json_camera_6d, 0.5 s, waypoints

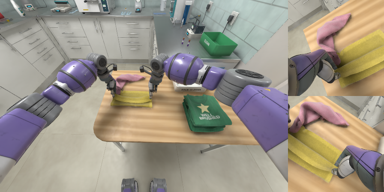R 41 4 596, -9 96 27, 1 -27 96, 0, tips 16 38 124, 16 55 124, 7 45 63, -10 44 55. L -191 -7 607, 8 96 26, -1 26 -96, 0, tips 16 -38 123, 16 -55 124, 7 -45 63, -11 -43 55. Base. Head 0 52. Camera 1310, 0 -62 -78
{"right": {"position": [0.041, 0.004, 0.596], "rotation": [-0.996, -0.091, -0.019, 0.007, -0.274, 0.962], "gripper": 0.000, "thumb": [0.016, 0.038, 0.124], "index": [0.016, 0.055, 0.124], "middle": [0.007, 0.045, 0.063], "ring": [-0.010, 0.044, 0.055]}, "left": {"position": [-0.191, -0.007, 0.607], "rotation": [0.997, -0.073, -0.033, -0.013, 0.264, -0.964], "gripper": 0.000, "thumb": [0.016, -0.038, 0.123], "index": [0.016, -0.055, 0.124], "middle": [0.007, -0.045, 0.063], "ring": [-0.011, -0.043, 0.055]}, "base": [0.000, 0.000, 0.000], "head": [-0.002, 0.902]}

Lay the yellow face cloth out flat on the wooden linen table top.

{"right": {"position": [0.042, 0.004, 0.597], "rotation": [-0.996, -0.091, -0.018, 0.007, -0.273, 0.962], "gripper": 0.000, "thumb": [0.016, 0.053, 0.118], "index": [0.018, 0.043, 0.119], "middle": [0.007, 0.045, 0.063], "ring": [-0.010, 0.044, 0.055]}, "left": {"position": [-0.191, -0.007, 0.608], "rotation": [0.997, -0.074, -0.033, -0.012, 0.261, -0.965], "gripper": 0.000, "thumb": [0.016, -0.050, 0.119], "index": [0.018, -0.043, 0.119], "middle": [0.007, -0.045, 0.063], "ring": [-0.010, -0.042, 0.056]}, "base": [0.000, 0.000, 0.000], "head": [0.004, 0.899]}
